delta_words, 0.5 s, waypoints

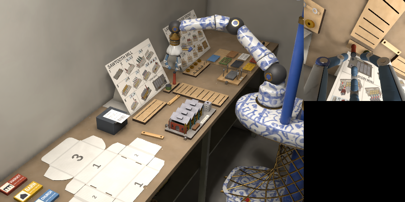R 120 1067 2083, 0 100 0, -52 0 -85, 36, tips 0 -26 146, 22 13 147, -22 13 146. Base. Camera 1180, -1 53 85, 100 1 0

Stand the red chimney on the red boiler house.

R right 2 down 15 away 2 tipaway 0 close 9t500504500i496497500m504498500 B500500500
